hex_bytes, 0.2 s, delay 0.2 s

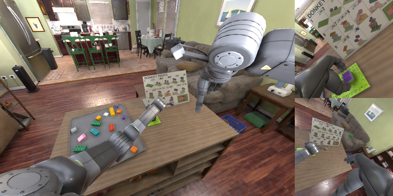R 185 234 315, 0 100 0, 43 0 90, 96, tips 15 -12 123, 21 106 124, 4 106 125, -13 107 122, -28 104 102. L 43 605 604, -2 100 2, 31 2 -95, 40, tips 14 -18 125, 23 -73 125, 7 -73 125, -10 -42 57, -22 -41 52. Base. Camera 661, 0 59 81, 100 0 0

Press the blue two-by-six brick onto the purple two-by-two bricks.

80080080080080080000080080080080080080080080080080080080080080080060D8A77B37F57F77EC72E800800800800800800800800800800800800800800800800800800
